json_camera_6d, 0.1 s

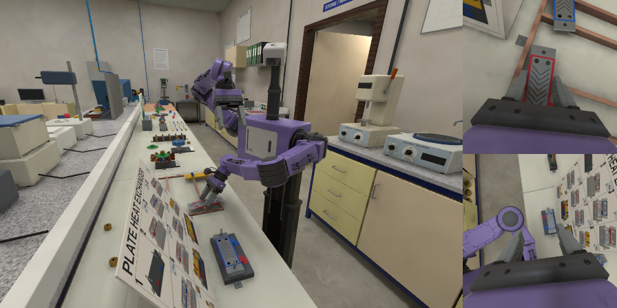R 3 -99 698, 18 95 -26, -95 9 -31, 67. L -127 222 996, -54 84 -1, -48 -30 83, 51. Base. Camera 1505, 2 -94 -33
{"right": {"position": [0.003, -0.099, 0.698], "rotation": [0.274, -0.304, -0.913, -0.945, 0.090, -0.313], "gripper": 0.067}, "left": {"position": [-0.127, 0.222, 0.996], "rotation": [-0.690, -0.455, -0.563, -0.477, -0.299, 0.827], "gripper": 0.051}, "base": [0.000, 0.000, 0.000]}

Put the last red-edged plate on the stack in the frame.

{"right": {"position": [0.003, -0.099, 0.698], "rotation": [0.273, -0.303, -0.913, -0.945, 0.091, -0.313], "gripper": 0.067}, "left": {"position": [-0.126, 0.194, 0.984], "rotation": [-0.695, -0.458, -0.554, -0.465, -0.301, 0.833], "gripper": 0.041}, "base": [0.000, 0.000, 0.000]}
